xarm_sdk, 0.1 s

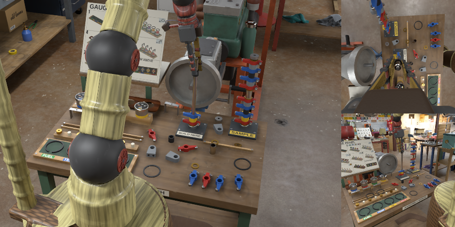R 701 5 1061, 3 -19 -98, -99 -14 0, 21. Camera -550 -412 1806, 75 31 -59, 39 -92 2
arm.set_servo_cartesian([700.6, 4.6, 1061.2, -179.9, -11.3, -81.8])
arm.set_gripper_position(136)

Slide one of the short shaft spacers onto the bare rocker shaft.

arm.set_servo_cartesian([699.3, 8.5, 1031.9, -179.9, -20.1, -81.8])
arm.set_gripper_position(78)
